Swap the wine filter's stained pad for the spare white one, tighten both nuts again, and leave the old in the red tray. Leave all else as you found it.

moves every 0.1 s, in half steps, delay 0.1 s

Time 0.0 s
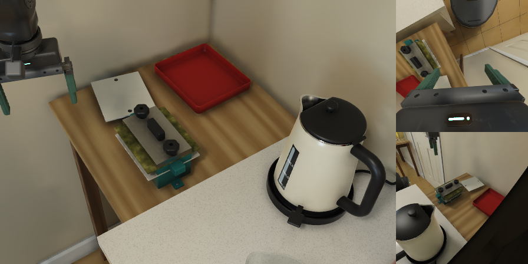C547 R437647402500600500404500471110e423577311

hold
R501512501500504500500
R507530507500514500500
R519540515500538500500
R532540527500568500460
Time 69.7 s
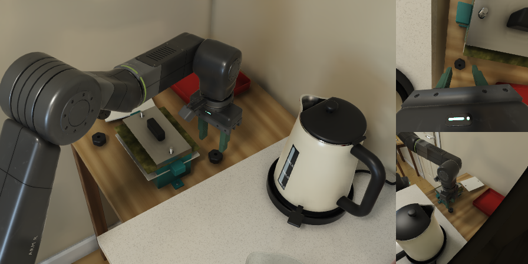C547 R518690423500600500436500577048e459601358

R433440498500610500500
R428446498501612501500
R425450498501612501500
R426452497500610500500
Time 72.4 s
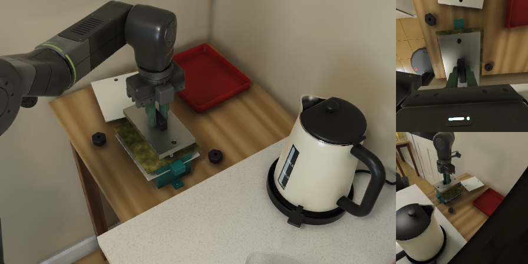C547 R492674417500600500582500557018e442587344

R556492413
R559498407
R559500405
R560498403
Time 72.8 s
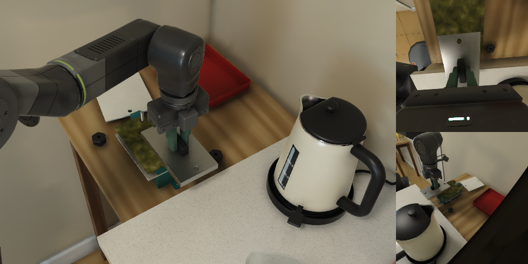C547 R505674398500600500582500557018e445584334

R562500404
R560504406
R556512410
R547528423
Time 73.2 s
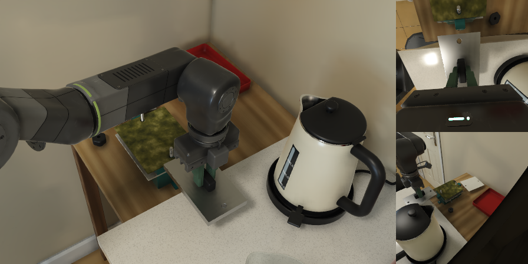C547 R518676377500600500582500557018e448583327

R538542442
R522548468
R508544486
R498534496
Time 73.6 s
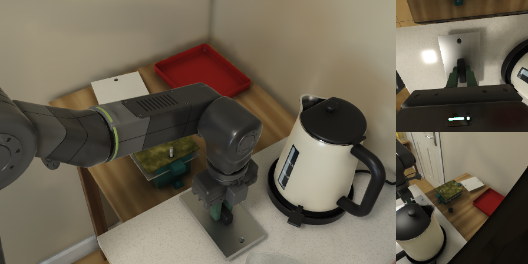C547 R524686369500600500582500557018e453584327

R497522497
R497508500
hold
hold
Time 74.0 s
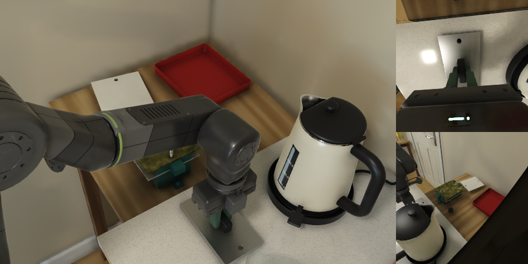C547 R524690369500600500582500557018e454585328

hold
R499500499500500500518
hold
hold
hold
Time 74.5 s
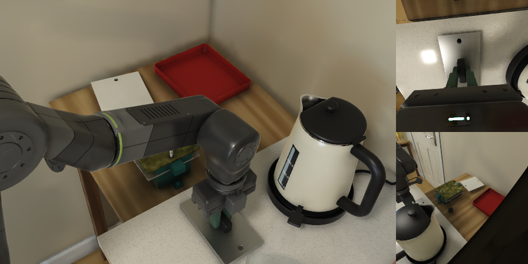C547 R524690369500600500582500557021e455585328

hold
hold
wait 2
R497476500
R496454502501498499500
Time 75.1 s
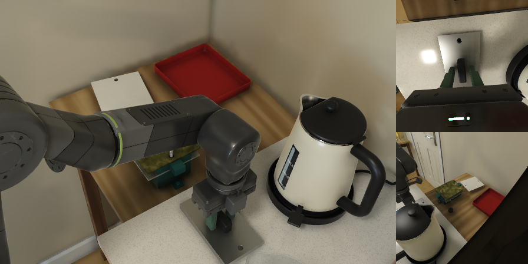C547 R524688369500600500582500557036e454584327

R486444509505496494500
R471446519510490490500
R454460531519480480500
R443478540530472471477
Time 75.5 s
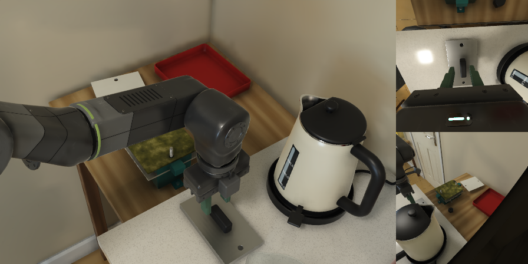C547 R518678373509599509577488563036e444580321

R439490542536468465500
R441496543537468463500
R441502543537468463500
R439506542536468465500
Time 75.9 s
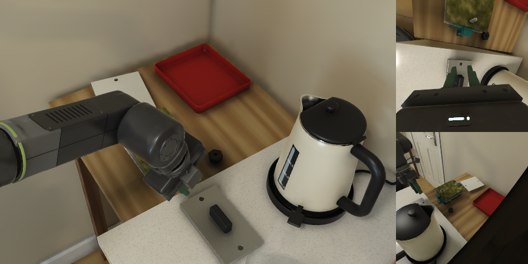C547 R505677383529588538552452571013e430577308

R436508542537468466500
R436512542538470465500
R439514539540474466500
R435516541543478472500
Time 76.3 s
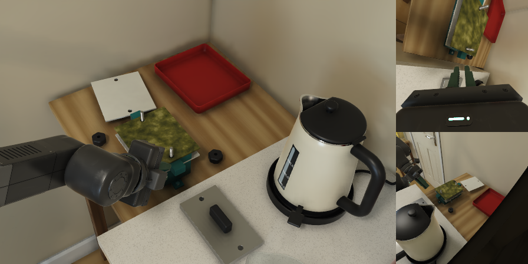C547 R492679392537564568520423561013e426576305

R434518542549494483500
R436518542554510495500
R443520537555520499500
R447522536554526498500
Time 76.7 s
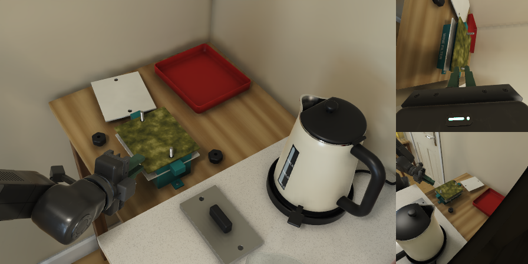C547 R479683400545531584515405527013e429579324

R452526534543522489500
R457526534533516476500
R474524536520508475500
R493522540511504483500
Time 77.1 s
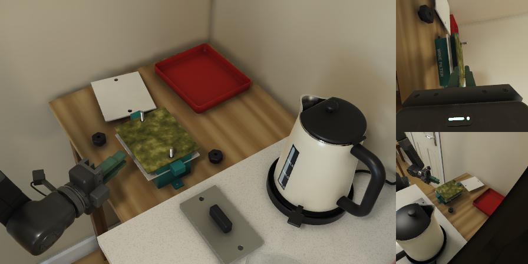C547 R470689408557504582504400502013e423594359

R515512533505502491500
R528504526
R532500522
R528498517500500500487
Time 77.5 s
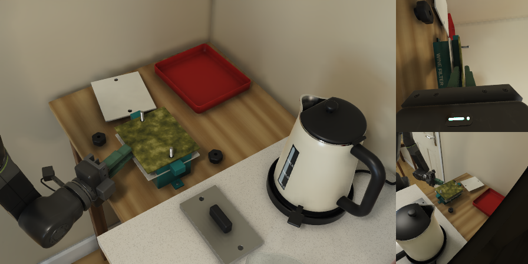C547 R475691414558499581500400499013e427599365

R516498509
hold
hold
R499498499
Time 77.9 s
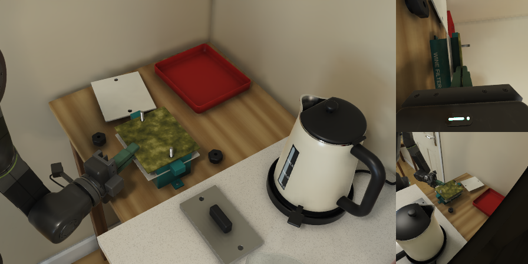C547 R477691416558500581500400500003e429599365

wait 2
R499478499
R499456499
R500444500500498503500
R504440507500498506500
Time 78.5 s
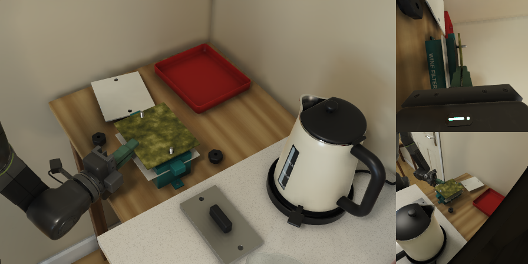C547 R477685416558500582500400499003e428592356

R515440533500496514500
R525446564499492521500
R533458588494486521500
R538468601486480517500
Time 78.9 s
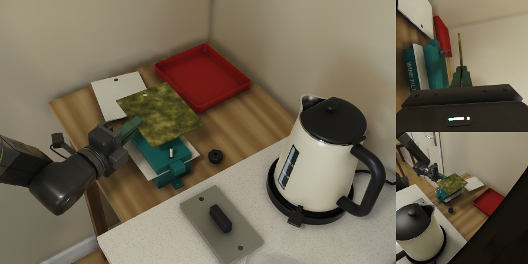C547 R481673426554507584512401500003e430585341

R539478608482476511500
R541486609479474502500
R542494610476478499500
R543498609475482501500
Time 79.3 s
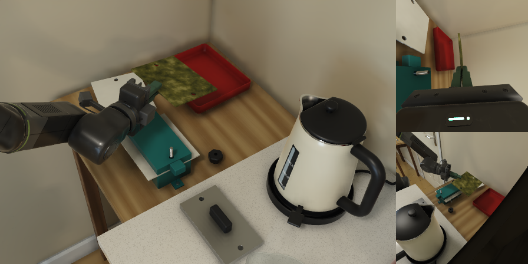C547 R490669450538522590516403517003e437587345

R542504607475488507500
R543510606476496514500
R545516605480506522500
R543524600483510528500
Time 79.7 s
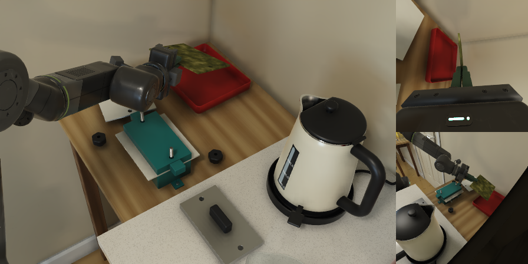C547 R500670473530541586522409536003e443596359

R536534585488510524500
R526540566493508516500
R516540539
R505532515499502501500
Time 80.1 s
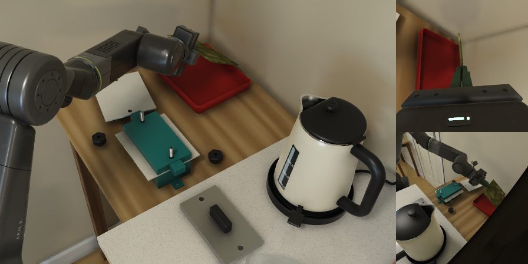C547 R508677490528553580538417541003e448608371

R499518501
hold
R499500499
hold
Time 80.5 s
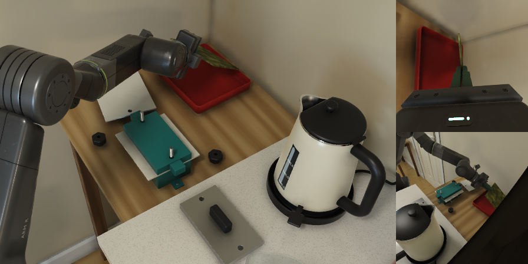C547 R508681492528553580538417541003e449609373

hold
hold
R500514497
R500532497
R501538499
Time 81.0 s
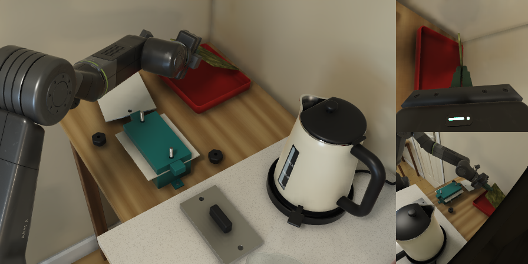C547 R508684492528553580538417541003e449611374

R500532497
R498524496
R497520497500500500529
R499510499
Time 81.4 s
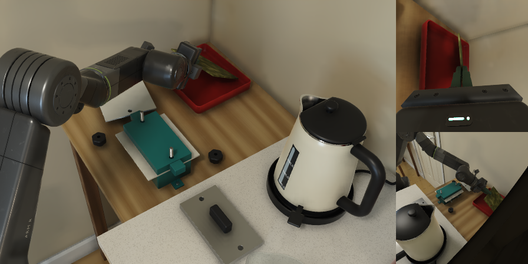C547 R509691492528553580538417541003e450613376

hold
hold
hold
hold
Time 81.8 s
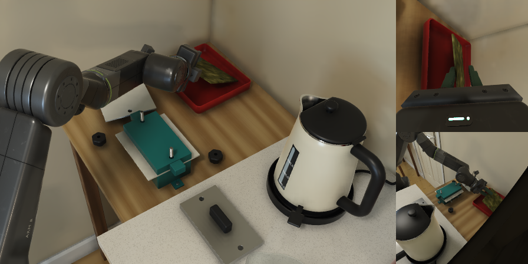C547 R509692492528553580538417541032e450613376

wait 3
R497506497490500505500
R496516496481500509500
R496530496473500511500
R494540495468500511500
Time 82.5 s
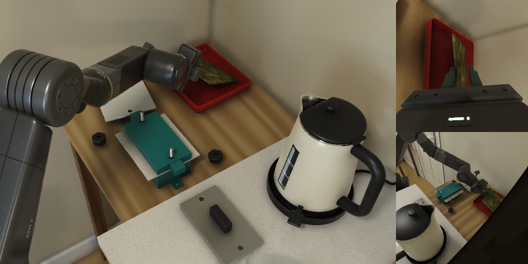C547 R508694492526562574542424549032e451615378

R491542492465500511500
R488534489468500511500
R484520485475500509500
R481508479485500508500
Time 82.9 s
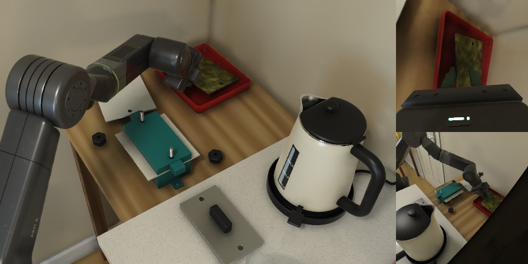C547 R506703490520580557548441565032e451621382

R485500484
hold
hold
hold
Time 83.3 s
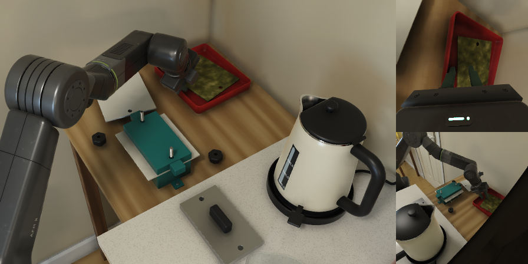C547 R504704488518583553549446568032e451620382

R495480485
R488458472500498497500
R475434463504492493500
R460426460512484487500
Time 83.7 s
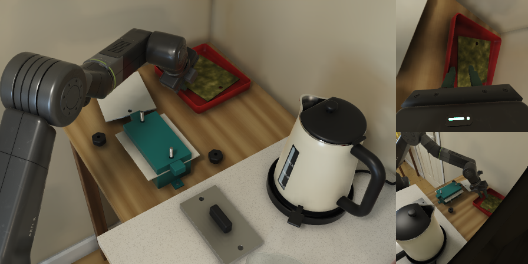C547 R502698484518582554547445569032e448613376

R449428464523472472500
R441438470530462459532
R437446474532458454500
R434452474535462453500
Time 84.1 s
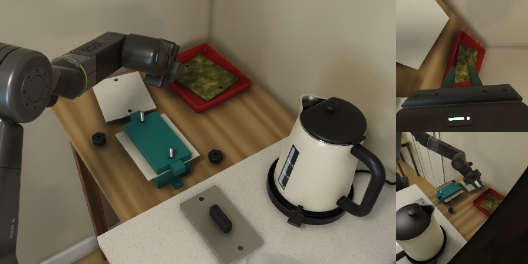C547 R491684477521566572516425564032e440598362

R428458474537468455500
R423460474540474458500
R421464473544494476500
R422470469545514498500
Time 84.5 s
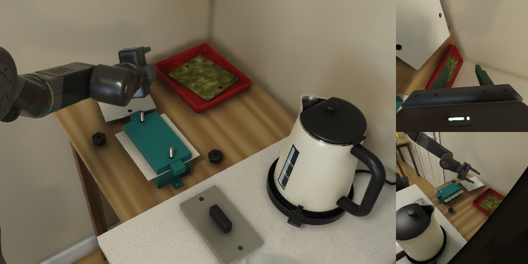C547 R475675472520536591478411540064e433592355

R430480467542532517500
R437488465536544531500
R439500463527550539500
R438510461518552542500
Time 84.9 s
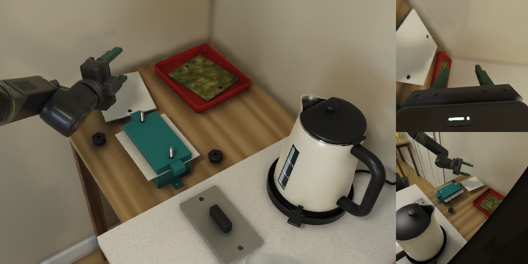C547 R460672465541513590499401515064e422591354

R435522461507552534500
R431534460497550521500
R438544464489538503500
R451550473485524489500
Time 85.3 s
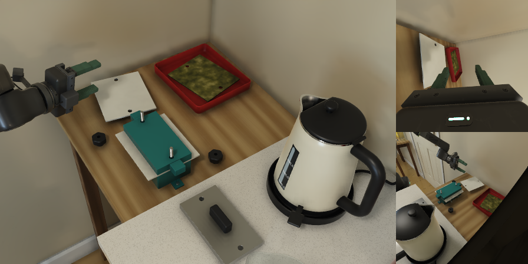C547 R446678456568521570523403507064e412593356

R474546487490514488500
R493534496494508492500
R503520500
R503506500
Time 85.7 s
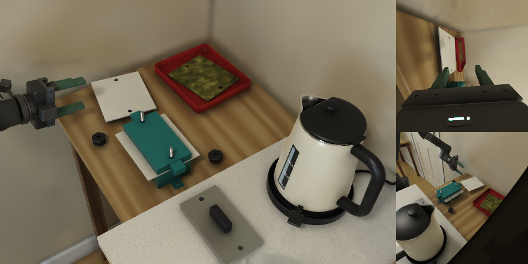C547 R441687453577521561516402513064e408598363

hold
hold
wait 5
R503520500
R506540503
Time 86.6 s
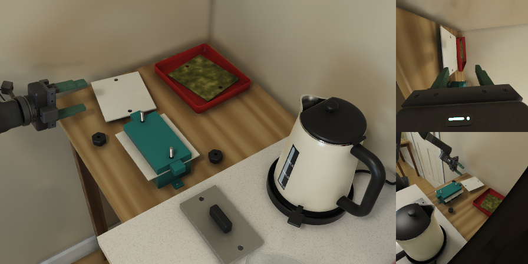C547 R441688454576521561516402513064e407599364

R515548511
R523544516
R535528524
R541510530
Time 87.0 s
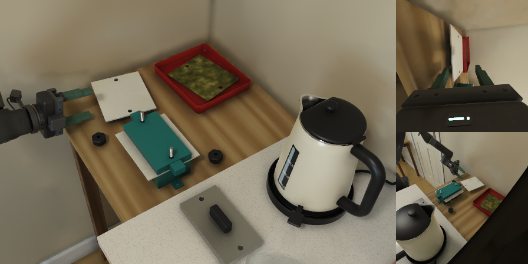C547 R445698457576521561516402513064e409606372

R536502526
R526500519
R513498509
hold
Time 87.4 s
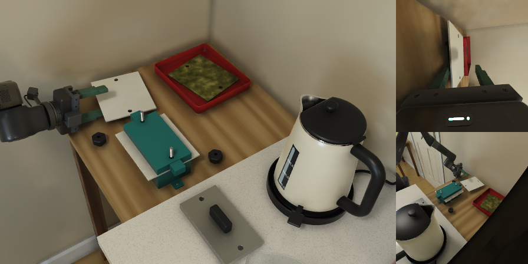C547 R452699462576521561516402513064e412607375

hold
R500498497500500500460
R500498497500500500460
R499498499500500500460
R499498499500500500460
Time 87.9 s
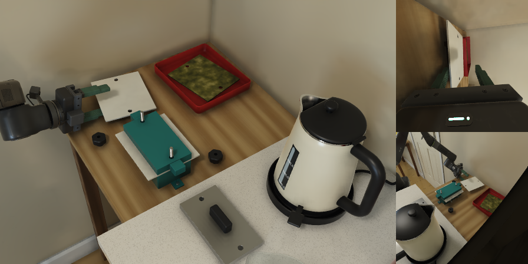C547 R453699462576521561516402513047e412607374

R500498497500500500464
hold
hold
hold
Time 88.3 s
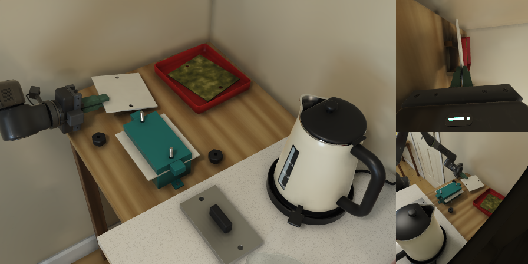C547 R453699462576521561516402513003e412607374

hold
hold
R500478497
R503456491
R515436473503498497500
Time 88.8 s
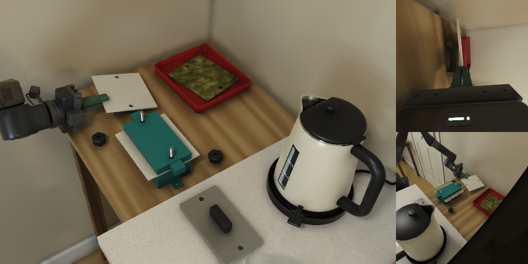C547 R453696462576521561516402513003e413604371

R525428452504494496500
R536430432505492494500
R544438418508492491500
R548450411508490491500
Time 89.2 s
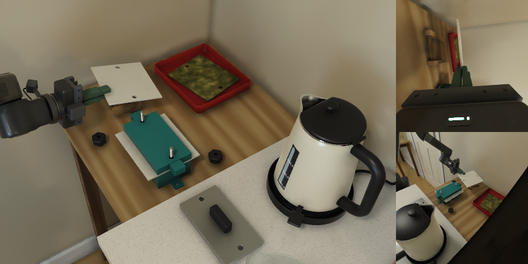C547 R459681451574516565512401510003e417593356

R549462406508490491500
R550472405510492493500
R550480405510492493500
R552492403508492491500
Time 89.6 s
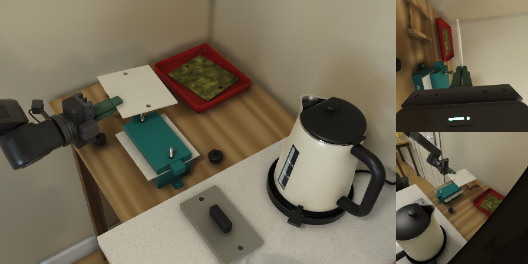C547 R470674431569508572506400505003e422585344

R549506406507492493500
R538522426505494494500
R528534447504496496500
R515536470
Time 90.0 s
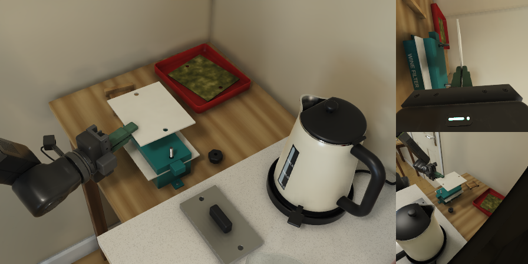C547 R479676413565501576501400501003e427587346

R505528488501500499500
R501516496
hold
hold
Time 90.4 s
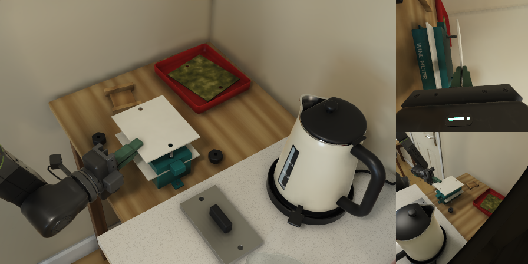C547 R481682410565500576500400500003e428590352

hold
R500504500
R501510501
R500514500500502500500
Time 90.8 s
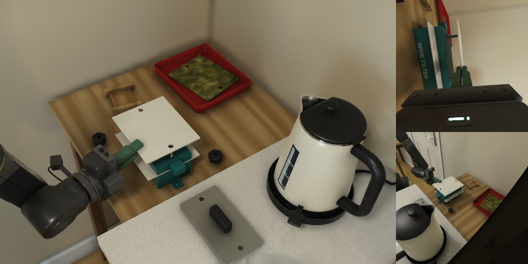C547 R481683410565500576500400500003e428591354

R499512499
R499506499
hold
hold
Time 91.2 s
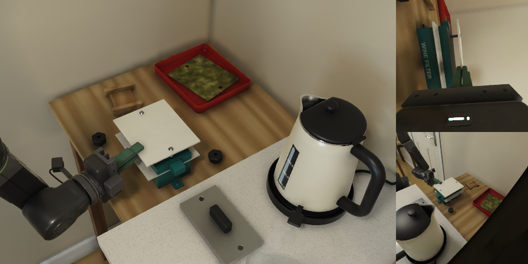C547 R481685410565500576500400500003e428593356

hold
R499514499
R499528499
R500530500
R499522499
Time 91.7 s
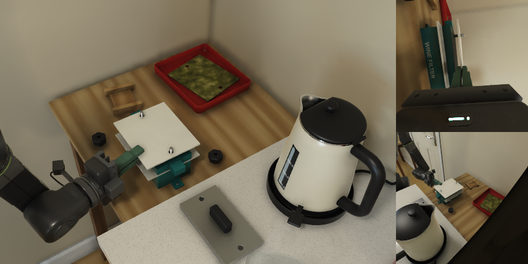C547 R481689410565500576500400500003e429597363

R500512497
hold
R500500497
hold
